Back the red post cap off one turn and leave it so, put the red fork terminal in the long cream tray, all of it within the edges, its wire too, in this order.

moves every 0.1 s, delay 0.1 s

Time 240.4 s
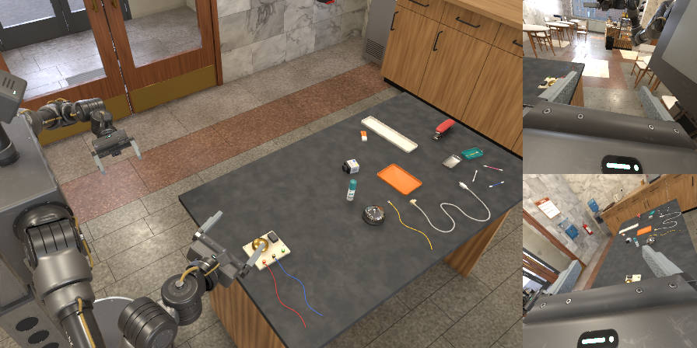C545 R488687393547514587581533451110e427727309 L387724486551513415414509450110e301739574

hold
B505500506
B518500520
B534501538
R505502506 B547502553
R506503509 B552503559
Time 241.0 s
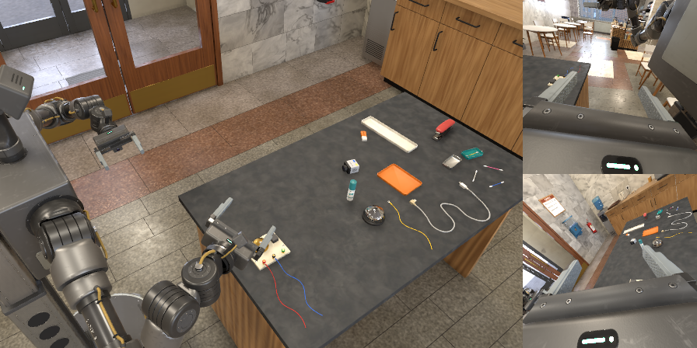C545 R497687408540513591584532458110e439727318 L390724494557513419418510444110e299739577

L501501504 B549503555
B539502544
B525501527
R497498494
R498498493
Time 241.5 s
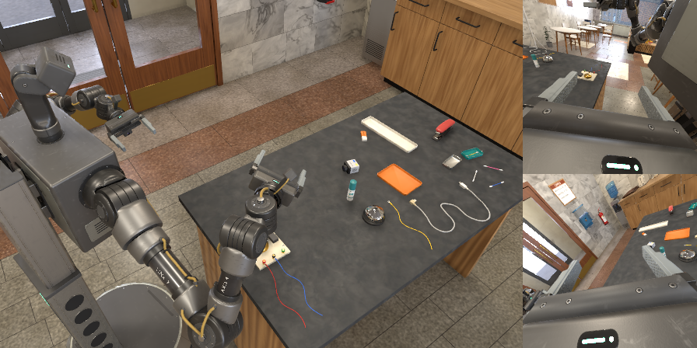C545 R514688450526515596590533471110e473727353 L395725517569513428427509432110e290738583

L499499496
hold
hold
hold
hold
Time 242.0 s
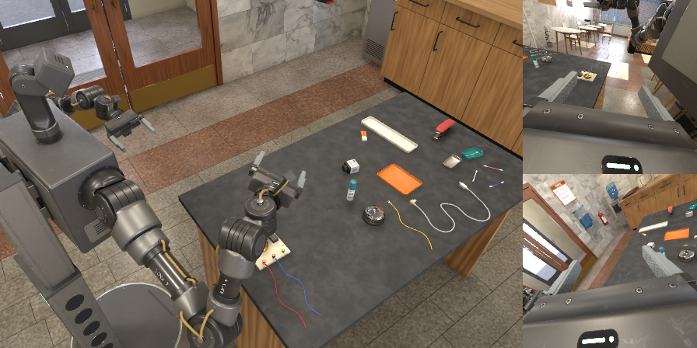C545 R514687448526514596590533471110e473727353 L395724516568513428427509432110e291739583

hold
hold
hold
hold
R499505500500500502497
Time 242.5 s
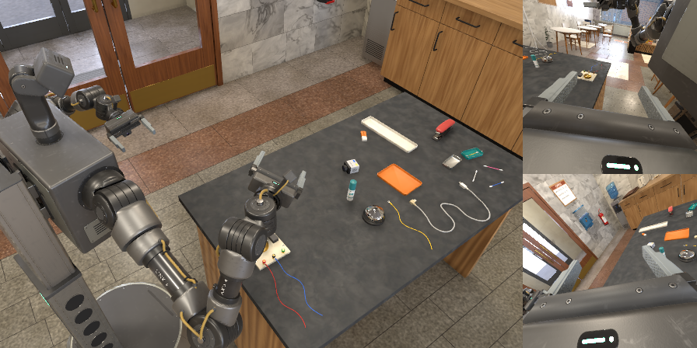C545 R514687448526514596590533471110e473727353 L395724516569513428427509432110e291739583

R498511500499501504488
R497524500498501508500
R495535501496502512486
R493551501495503518500
R492560501494505521484
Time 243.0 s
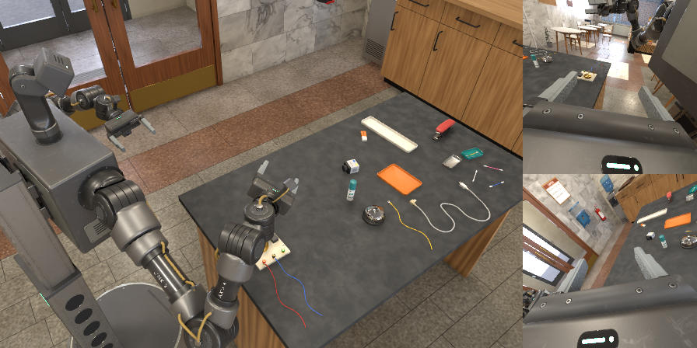C545 R512698448526520594585542468084e471730353 L395724516569513428427509432110e291739583

R491570501493506524500
R490575501492508525482
R489577501492509526500e478514492
R489577501492510526483e479506488
R489575500491511526500e484502490
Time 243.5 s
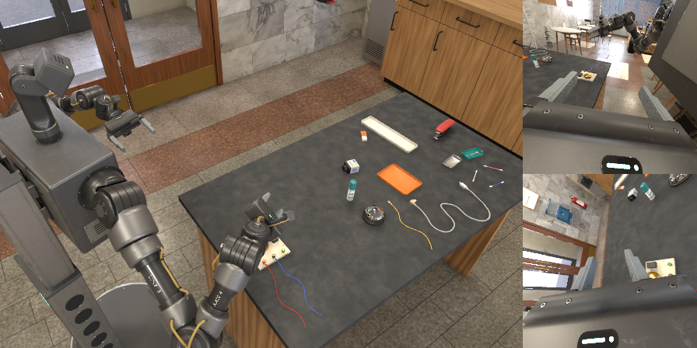C545 R508732449524541588557567453045e462740351 L395724516569513428427509432110e291739583

R490572500490513526490e491503495
R491566499488516527500
R493559498485518529496
R494549497481522530500
R495539496479524530500e551447511
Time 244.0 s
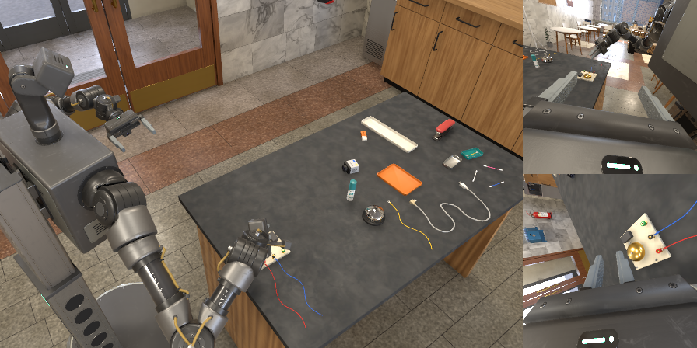C545 R503764449519567572510572431024e460739349 L395724516569513428427509432110e291739583

R498525496482521522500e547445511
R499514495487516515500
R499508497491512510500
R499506498492510508500
R499507498491510508500
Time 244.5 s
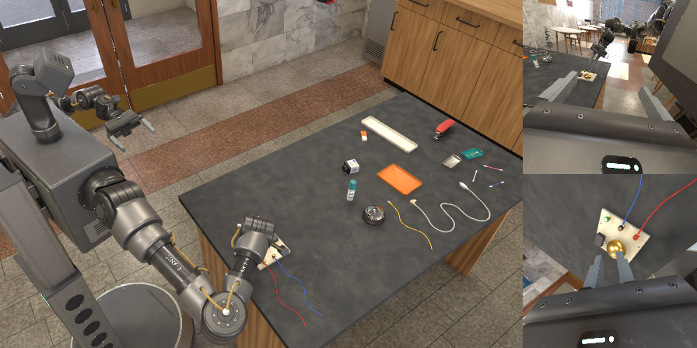C545 R502774447514587548468550419024e478719354 L395724516569513428427509432110e291739583

R499507497491510508500e520477517
R499506496491511508500e515499519
R499507496491511508500e512518523
R499508497490512508500e513521527
R499508498490512507500e516505528
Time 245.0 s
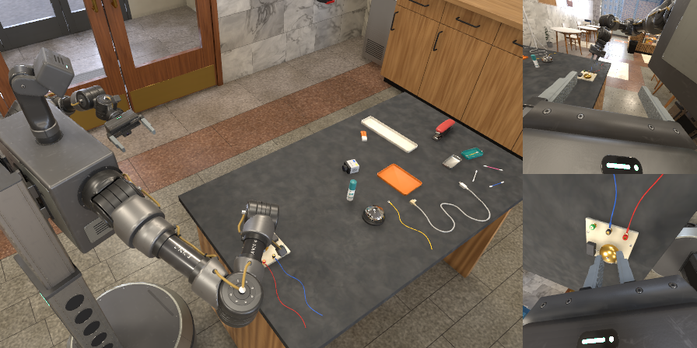C545 R502777446509594533448533421024e487713363 L394724516569513428427509432110e291739583

R499507499490512506500e517490525
R498507498490512506500e517482522
R498506497489513506500e517480523
R499507496489513506500e517478527
R499507497488513505500e516480527
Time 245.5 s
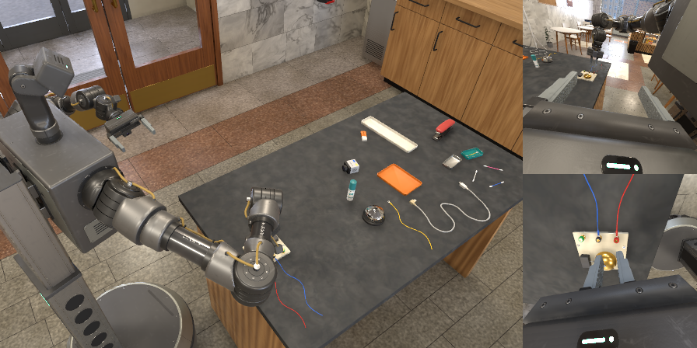C545 R501781445504599515430514430024e495710374 L394724516569513428427509432110e291739583

R500506497489512504500e514480527
R499505497491510503500e510486521
R500503497494507502500e507489516
R499502498497504501500
hold
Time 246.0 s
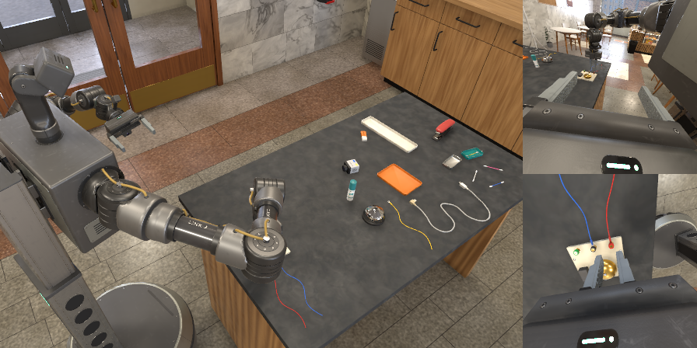C545 R501783443500600500419500442024e501702385 L395724516569513428427509432110e291739583

hold
hold
R500505499500501500500
R499511497499502500500
R499518496499503500500e500502500
R500520496500503500500e500499500
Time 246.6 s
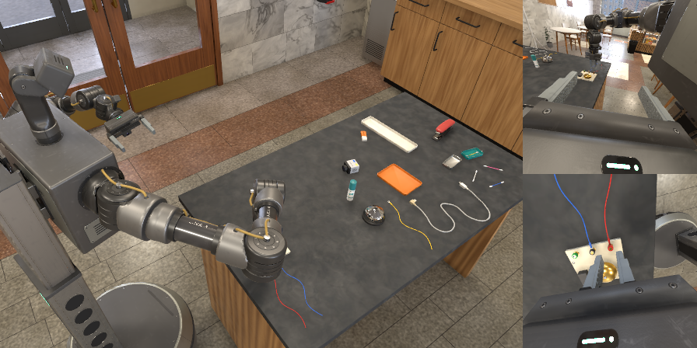C545 R501787442500600499417499444024e501702386 L395724516569513428427509432110e291739583

R500519497e500499501
R500517498500502500500e501501503
R499513499
R500508500
R500503500
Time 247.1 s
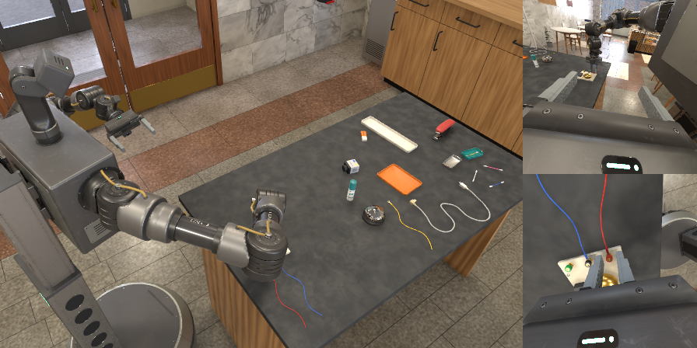C545 R501794442500600499416499446024e501702387 L395724516569513428427509432110e291739583

hold
hold
R500500500500500500476
hold
hold
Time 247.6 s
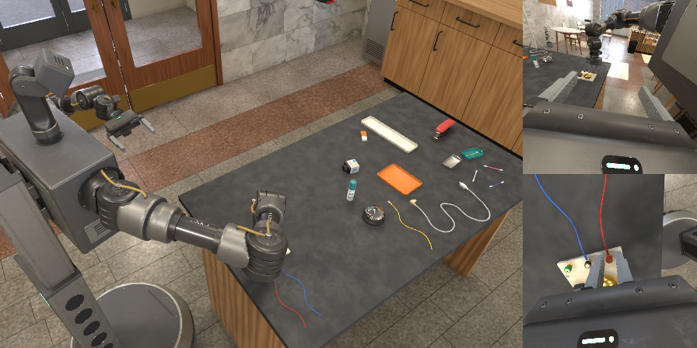C545 R501795442500600499416499446014e501702386 L395724516569513428427509432110e291739583

hold
R499500500500497500500
R499500500500482500500
R499500500500464500500
R499500500500449500500
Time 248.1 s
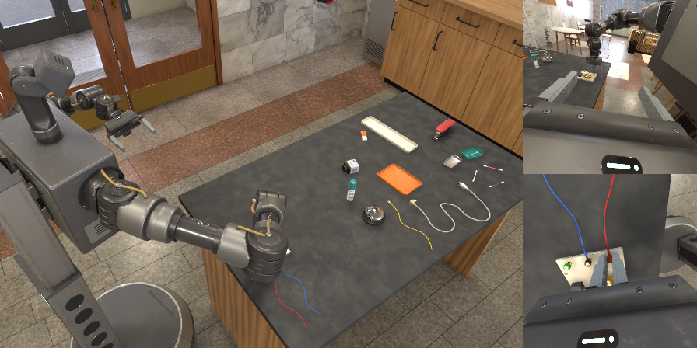C545 R501795442500600500424500435011e501703386 L395724516569513428427509432110e291739583

R498500500500441500500
R498500499500437500500
R498500499500437500500e500497500
R498500499500436501500
R498500498500436501500
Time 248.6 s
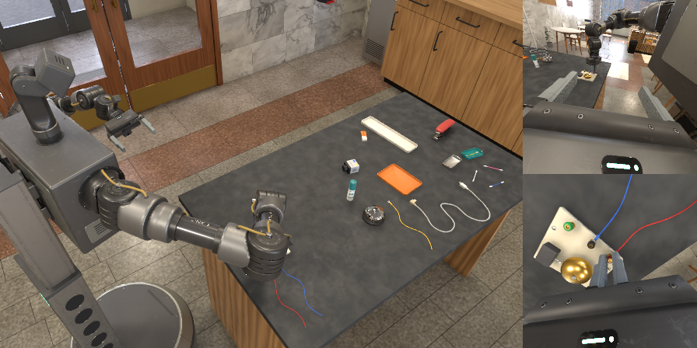C545 R502795442500600500510500401011e501702387 L395724516569513428427509432110e291739583

R498500498500436501500
R498500498499437501500e501497502
R498500498499437500500
R498500497499436500500
R499500497499437500500
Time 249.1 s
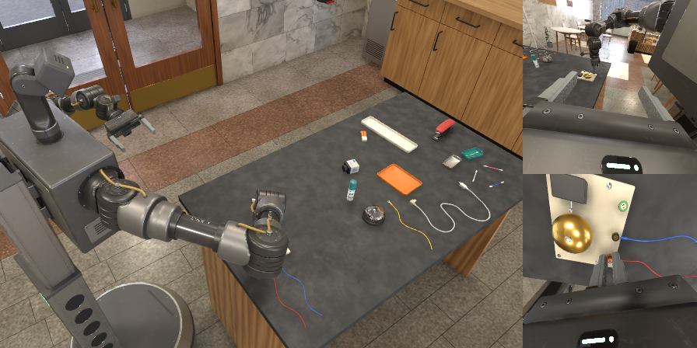C545 R501795442500600500591500459011e501701387 L395724516569513428427509432110e291739583

R499500497499439501500
R499500497499447501500e501495501
R500500497499455500500
R500500497499467500500
R500500497499478500510
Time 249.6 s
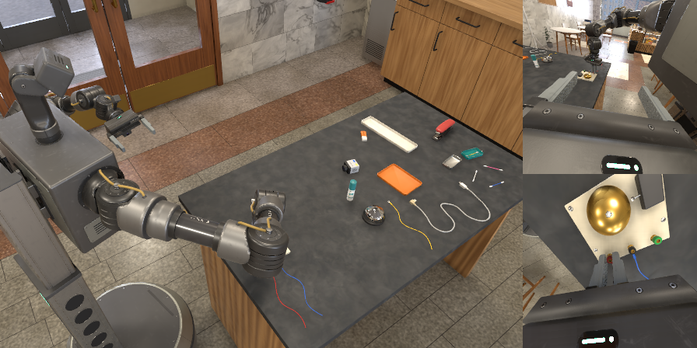C545 R501795442500600500590500544011e501700387 L394724516569513428427509432110e291739583

R500500497499488500509
hold
hold
R500500500500503500500
R500500501500518500500
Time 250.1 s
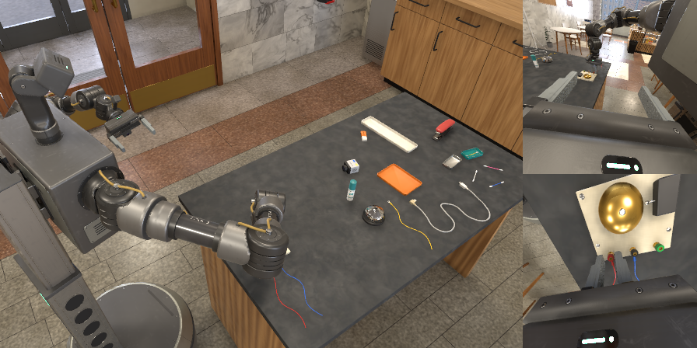C545 R501795441500600500582500557020e501700387 L395724516568513428427509432110e291739583

R500500500500536500500
R500500500500551500500
R500500499500559500500
R500500500500562500500
R500500500500563500500e500500500
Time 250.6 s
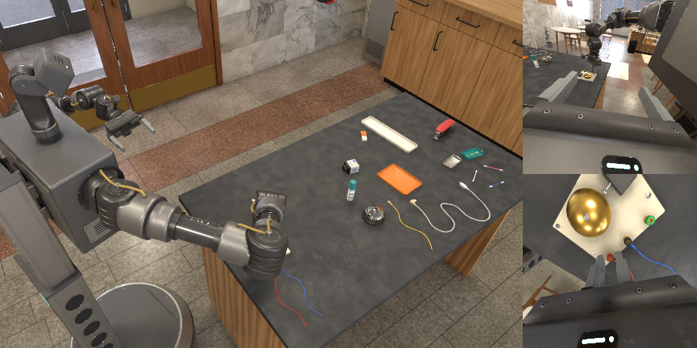C545 R501795441500600500600500490020e501701387 L395724516569513428427509432110e291739583

R500499500500562500500
R500499500500563500500
R500500500500564499500
R500500500500564499500
R500500500500562500500
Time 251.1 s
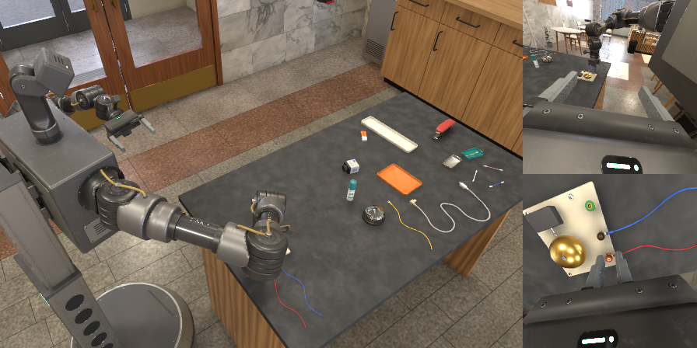C545 R501795442500600500541500409020e501702386 L395724516569513428427509432110e291739583

R500500500500562500500e500500500
R500500500500562500500
R500500500500560500500
R500500500500554500500
R500500500500544500500
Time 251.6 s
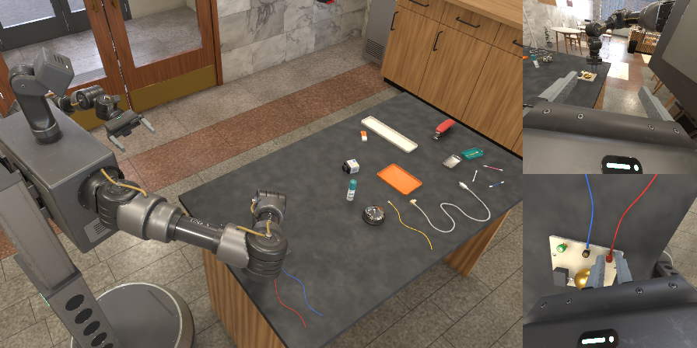C545 R501795442500600500445500417020e501703386 L395724516569513428427509432110e291739583

R500500500500532500500
R499500500500521500500
R500500500500511500500e501497503
hold
hold
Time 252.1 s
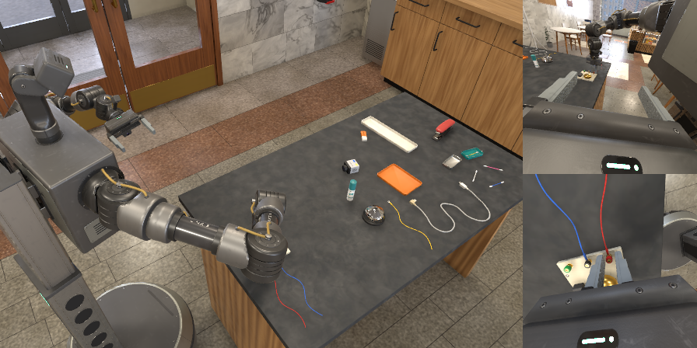C545 R501795442500600500416500446020e501703386 L395724516569513428427509432110e291739583

R499500500500500500480
hold
hold
R499499499
R499499499500497500500
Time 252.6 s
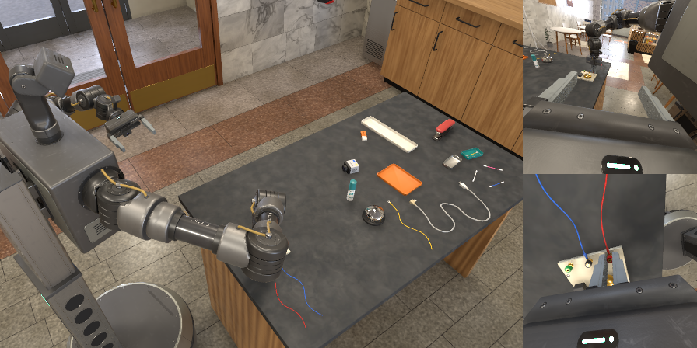C545 R501795442500600500415500447011e501702386 L395724516569513428427509432110e291739583

R499499499499482501500
R499499499499464501500
R499499499500449500500
R499500499500441500500
R499500499500437500500
